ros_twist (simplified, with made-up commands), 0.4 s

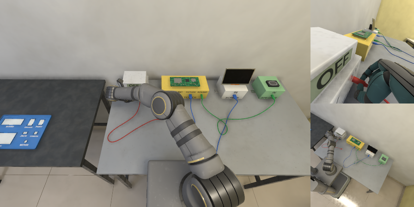R 546 241 31, 50 -3 -86, -6 -100 0, 0, tips 14 29 90, 16 47 92, 5 37 53. Base. Head 0 54. Camera 13 159 708, 59 0 -81, 0 -100 0

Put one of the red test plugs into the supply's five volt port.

twist: {linear: {x: 0.000, y: 0.001, z: 0.001}, angular: {x: 0.00, y: 0.00, z: 0.00}}
gripper: {position: 0.000}
thumb: {thumb_x: -0.002, thumb_y: -0.028, thumb_z: 0.024}
index: {index_x: -0.008, index_y: 0.025, index_z: 0.027}
middle: {middle_x: 0.000, middle_y: 0.002, middle_z: -0.004}
cmd_vel: {linear: {x: 0.000, y: 0.000}, angular: {z: 0.000}}
head: {pan: 0.00, tilt: 0.00}
